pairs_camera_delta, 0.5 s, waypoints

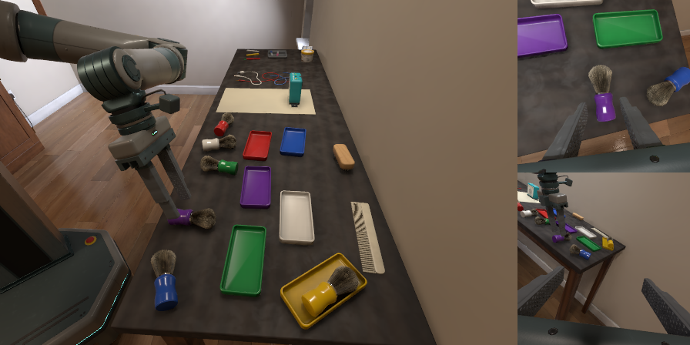R -453 192 156, 88 0 47, 44 39 -81, 128. L -166 63 523, 27 85 45, -12 50 -86, 53. Camera 439, -1 -76 -65

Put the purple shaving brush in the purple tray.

R: position x=+0 y=+0 z=+0 rotation rx=+0.0 ry=+0.1 rz=-0.1 | L: position x=-1 y=+27 z=+16 rotation rx=-0.1 ry=+0.1 rz=-0.1
